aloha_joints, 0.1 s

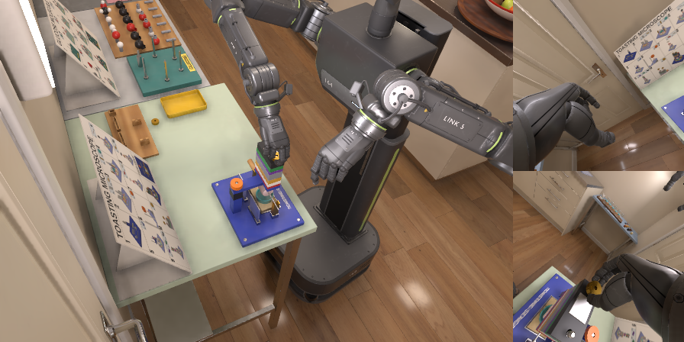R joints 116 21 -110 109 110 -38 0, 420 71 248, 0 -2 -100, 17 99 -2, 19, tips 12 24 104, 20 56 105, 6 55 105, -8 34 52, -17 34 47. L joints 142 66 -110 112 95 -81 43, 471 279 420, 0 0 -100, -100 4 0, 33, tips 13 -8 105, 12 -70 105, 5 -37 62, -9 -34 56, -18 -33 50. Torso joints 740. Base. Camera 926 605 1046, -41 -50 -76, -81 58 6
[2.487, 1.151, -1.923, 1.958, 1.652, -1.415, 0.749, 0.41, 0.013, -0.008, 0.105, 0.012, -0.070, 0.105, 0.005, -0.037, 0.062, -0.009, -0.034, 0.056, -0.018, -0.033, 0.050, 2.025, 0.374, -1.921, 1.907, 1.913, -0.658, 0.006, 0.24, 0.012, 0.024, 0.104, 0.020, 0.056, 0.105, 0.006, 0.055, 0.105, -0.008, 0.034, 0.052, -0.017, 0.034, 0.047, 0.740, 0.000, 0.000, 0.000]

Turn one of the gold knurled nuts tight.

[2.487, 1.149, -1.923, 1.957, 1.652, -1.415, 0.749, 0.41, 0.013, -0.008, 0.104, 0.012, -0.070, 0.105, 0.005, -0.037, 0.062, -0.009, -0.034, 0.056, -0.017, -0.032, 0.049, 2.279, 0.255, -2.116, 2.060, 1.446, -0.571, 1.070, 0.06, 0.014, 0.037, 0.100, 0.019, 0.049, 0.103, 0.005, 0.048, 0.103, -0.008, 0.034, 0.051, -0.017, 0.034, 0.046, 0.739, 0.000, 0.000, 0.000]
